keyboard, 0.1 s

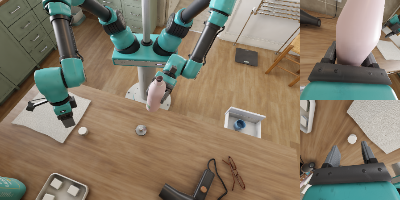R -339 607 278, -3 96 -29, -48 24 85, 58. L 22 580 371, -52 12 -85, -85 -11 51, 62. Camera 913, 0 86 52, 100 0 0

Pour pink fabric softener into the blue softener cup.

R> a5 r10 w3 k4 L> d23 f2 w3 i1 q2 j1 x10
